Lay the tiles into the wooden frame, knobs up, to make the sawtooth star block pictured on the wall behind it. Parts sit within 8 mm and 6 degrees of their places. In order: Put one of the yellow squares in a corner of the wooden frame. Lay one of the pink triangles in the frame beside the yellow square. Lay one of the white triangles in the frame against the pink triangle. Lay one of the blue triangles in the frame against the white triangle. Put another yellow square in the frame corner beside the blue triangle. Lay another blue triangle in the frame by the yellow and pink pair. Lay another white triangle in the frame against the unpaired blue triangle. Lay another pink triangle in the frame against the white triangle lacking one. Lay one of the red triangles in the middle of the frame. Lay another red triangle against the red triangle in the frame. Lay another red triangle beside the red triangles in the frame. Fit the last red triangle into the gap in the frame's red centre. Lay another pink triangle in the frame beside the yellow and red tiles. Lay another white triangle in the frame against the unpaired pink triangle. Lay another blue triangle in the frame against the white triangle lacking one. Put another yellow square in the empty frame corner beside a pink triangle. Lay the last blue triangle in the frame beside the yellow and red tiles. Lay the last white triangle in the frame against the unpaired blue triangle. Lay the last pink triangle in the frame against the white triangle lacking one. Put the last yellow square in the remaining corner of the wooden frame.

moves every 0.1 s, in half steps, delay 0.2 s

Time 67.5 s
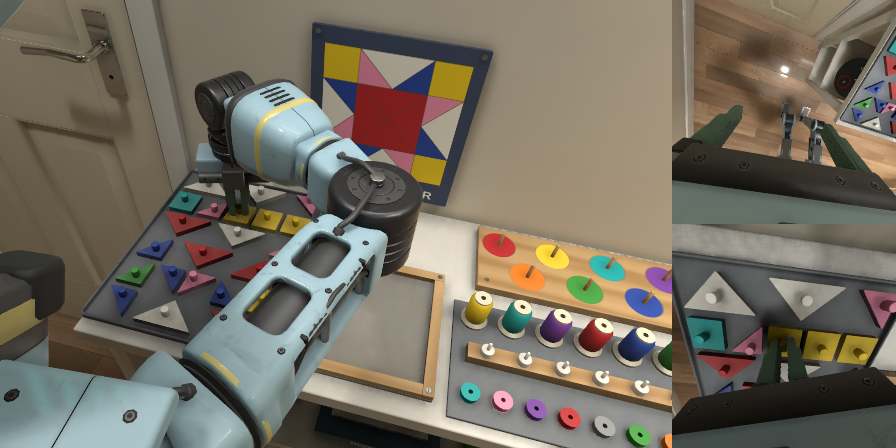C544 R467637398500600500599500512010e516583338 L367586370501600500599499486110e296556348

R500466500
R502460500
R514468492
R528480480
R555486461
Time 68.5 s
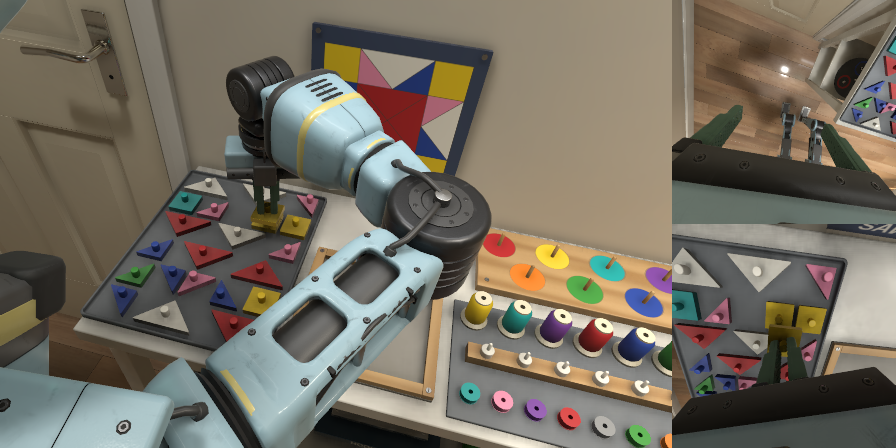C544 R486626385500600501599500512010e535577321 L367586370501600500599499486110e296556348

R581504443
R572506449
R551510464
R530512479
R514506490
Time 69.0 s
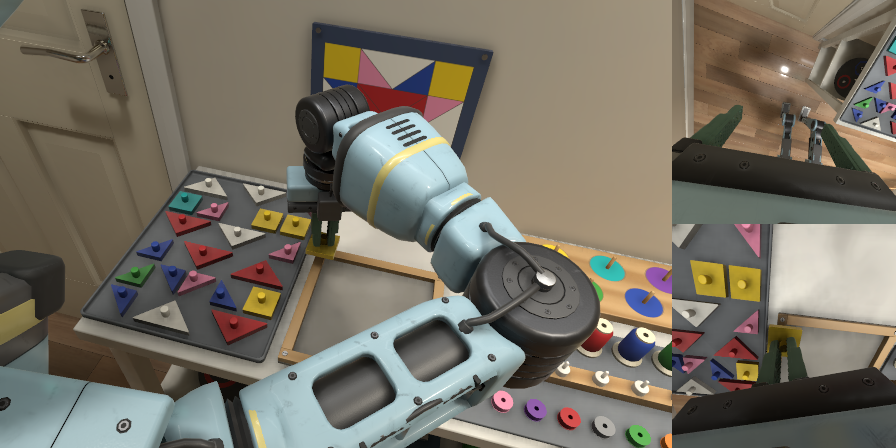C544 R508627370500600501599500512010e547579302 L367586370501600500599499486110e296556348

hold
R500500500
hold
R500502500
R500516498
R500530498e503502494
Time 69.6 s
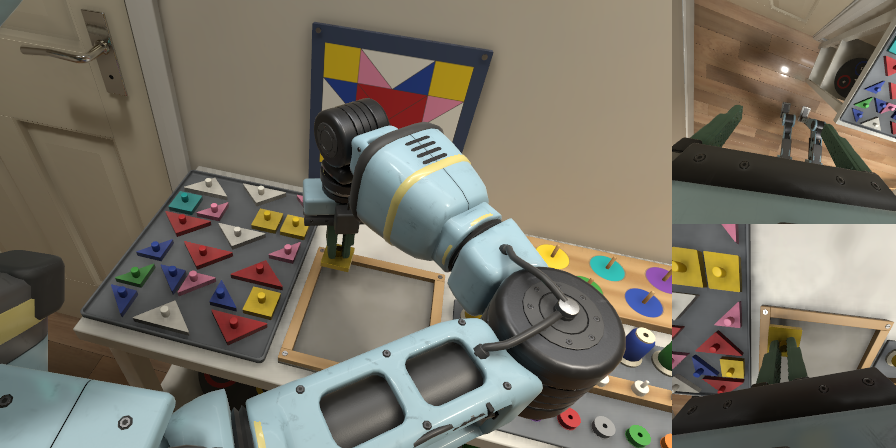C544 R510629368500600500599500512010e548579300 L367586370501600500599499486110e296556348

R500534498
R500530500
R499522504
R497514508
R495508505
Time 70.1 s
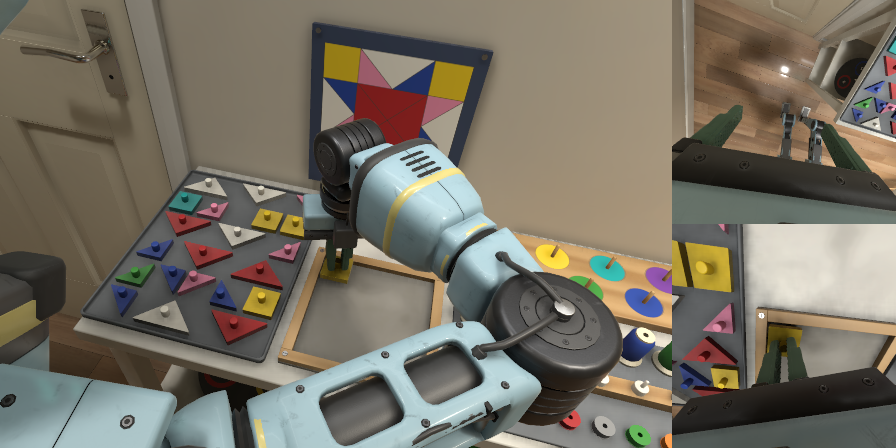C544 R510636368500600500599500512010e548581300 L367586370501600500599499486110e296556348

R498506502
hold
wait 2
R500504500500500500513
hold
R500502500
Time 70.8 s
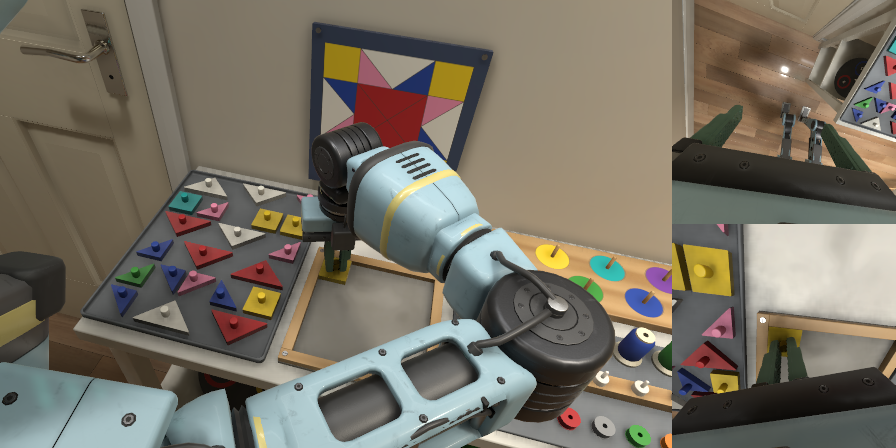C544 R510637369500600500599500512014e548581301 L367586370501600500599499486110e296556348

hold
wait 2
R500482500
R498466502
R486466508500496500500
R471476515500492500500
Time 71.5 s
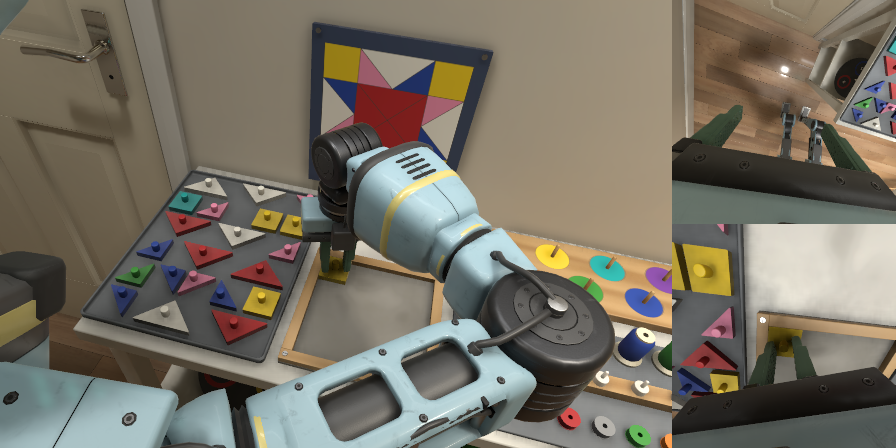C544 R510635369500600501599500512023e548580301 L367586370501600500599499486110e296556348

R444480533500488500500
R421480545500482500500e462486569
R410484552500478500500
R408486551500478500500
R408492551500478500500
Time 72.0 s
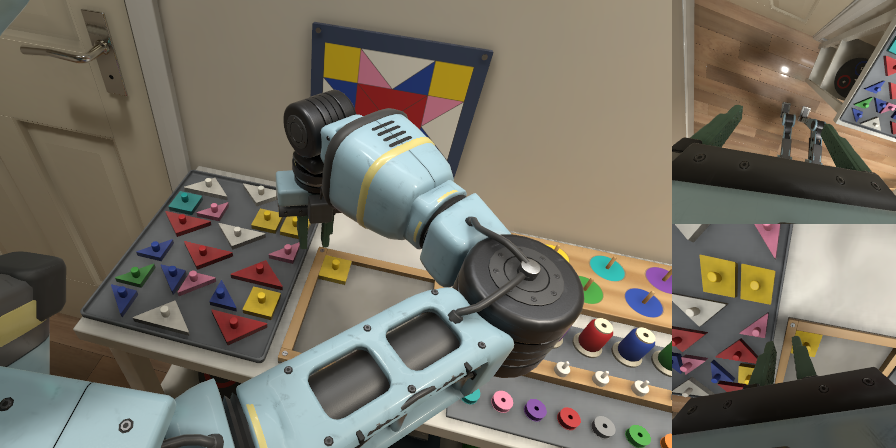C544 R496628376500600501597500523023e540578316 L367586370501600500599499486110e296556348

R410492552502480500500
R408496551502480500500e430494567
R410500550500478500500e427490561
R417502547500480500500
R428504540502484500500
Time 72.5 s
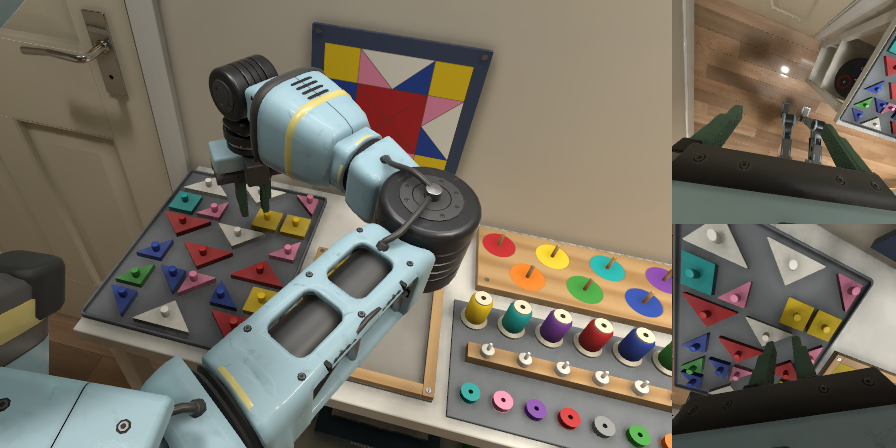C544 R471626390500600500591500542023e521577335 L367586370501600500599500486110e296556348

R449512528502488500500
R468512519502492502500
R486508508
R498502502500500500500
hold
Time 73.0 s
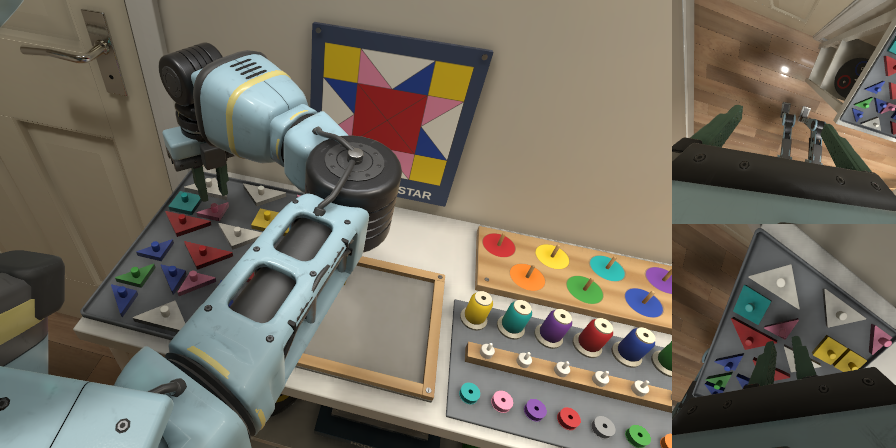C544 R456628398500600501585500553023e510578342 L367586370501600500599499486110e296556348

hold
R502514500
R502528500
R502536500
R502534500
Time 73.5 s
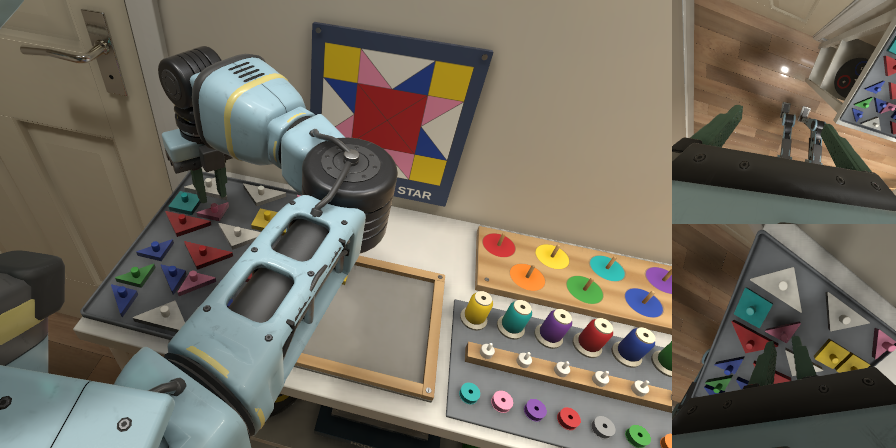C544 R456631399500600500585500553023e510580342 L367586370501600500599499486110e296556348

R500526500
R500516500
R500508500
hold
hold
